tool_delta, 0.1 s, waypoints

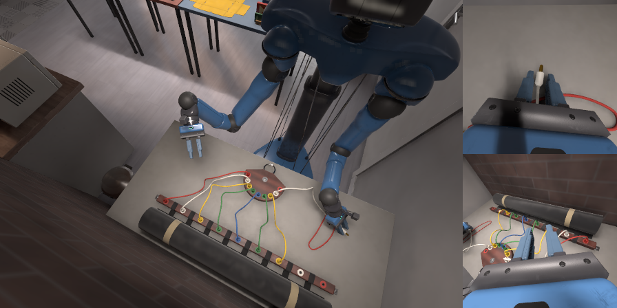R -155 775 365, 14 42 -89, -99 0 -16, 27. L 515 1062 107, 48 70 -52, -73 0 -68, 27. Base. Camera 1080, -1 90 43, 100 1 0

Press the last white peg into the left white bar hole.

R500500500500500500500 L500500500500500500473 B500499500
